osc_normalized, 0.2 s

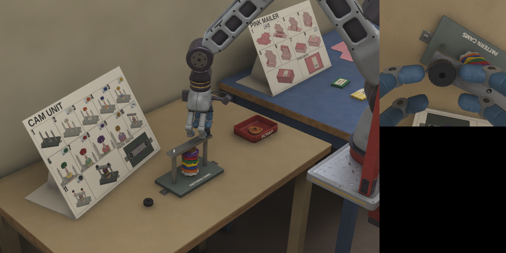R 703 319 907, 0 0 -100, -51 86 0, 35, tips 19 -25 130, 18 25 131, -18 25 130, -18 -24 130. Base. Camera -291 1374 1746, 61 -62 -49, -71 -70 1

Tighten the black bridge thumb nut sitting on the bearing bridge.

[-0.038, 0.026, 0.000, 0.007, -0.015, 0.718, 0.45, 0.000, 0.000, 0.000, 0.000, 0.000, 0.000, 0.000, 0.000, 0.000, 0.000, 0.000, 0.000, 0.000, 0.000, 0.000]
